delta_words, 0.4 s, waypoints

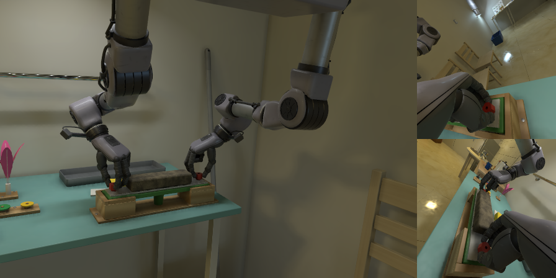R -7 338 1078, -7 100 5, -98 -6 -18, 17, tips 16 30 124, 22 62 125, 5 63 125, -11 40 63, -27 38 56. L -248 339 930, 7 100 1, -89 6 46, 16, tips 14 -32 124, 22 -63 125, 5 -63 125, -11 -40 63, -27 -38 56. Base. Camera 431, 1 20 98, 100 -7 0

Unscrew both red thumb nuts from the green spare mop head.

R away 1 tipnear 1 ccw 52 close 16t504536483i499482493m500481491r500500496l500501497 L right 1 ccw 51 close 15t506466484i499518493m500517492r500500496l500499497 B500500500
